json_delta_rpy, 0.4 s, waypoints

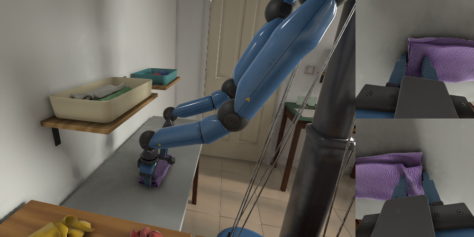R 542 -102 20, 10 23 -97, 2 -97 -22, 32. L 543 101 19, 10 -22 -97, -2 -98 22, 33. Base. Camera 277 789 577, 20 -92 -35, -98 -22 2

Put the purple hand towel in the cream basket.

{"right": {"position": {"x": 1.1, "y": 2.6, "z": -1.1}, "rotation": {"roll": 4.0, "pitch": -0.2, "yaw": 0.4}, "grip": 0.24}, "left": {"position": {"x": 0.0, "y": -3.3, "z": -0.8}, "rotation": {"roll": -4.4, "pitch": 0.0, "yaw": -0.4}, "grip": 0.25}, "base": {"forward": 0.0, "left": -0.1, "turn_left": 0.0}}
